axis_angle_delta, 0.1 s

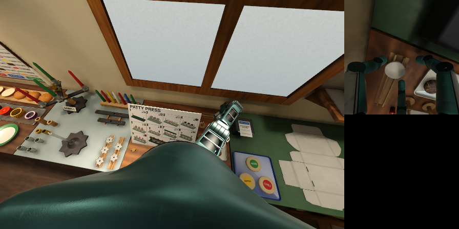R 585 -287 28, -1 0 -100, -99 14 1, 75, tips 0 -46 153, 39 23 152, -40 23 152. Base. Camera 97 11 797, 50 9 -86, 17 -99 0

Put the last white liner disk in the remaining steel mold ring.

position: 0.0 0.0 -0.6; rotation: -0.59 -0.80 0.14 0.3; gripper: 7.5; thumb: 0.0 0.0 0.0; index: 0.0 0.0 0.0; middle: 0.0 0.0 0.0
base: 0.0 0.0 0.0
